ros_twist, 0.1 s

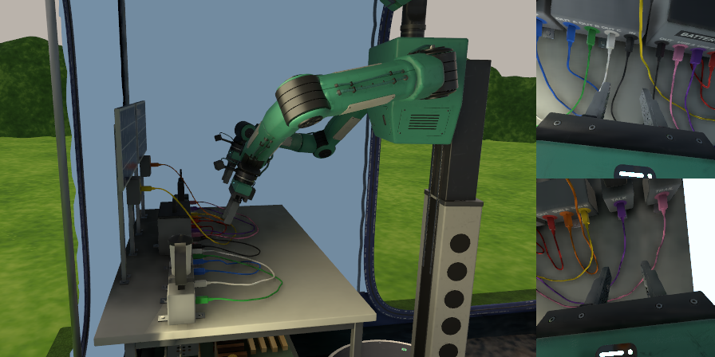R 656 -311 159, 37 6 -93, 18 -98 1, 45. L 615 121 129, 38 6 -92, 16 -99 1, 45. Base. Camera 519 1385 509, -2 -98 -20, -100 2 2

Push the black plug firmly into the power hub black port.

right_twist: {linear: {x: 0.000, y: 0.000, z: 0.000}, angular: {x: 0.00, y: 0.00, z: 0.00}}
right_gripper: {position: 0.045}
left_twist: {linear: {x: -0.090, y: -0.018, z: 0.085}, angular: {x: 0.00, y: 0.00, z: 0.00}}
left_gripper: {position: 0.045}
cmd_vel: {linear: {x: 0.000, y: 0.000}, angular: {z: 0.00}}
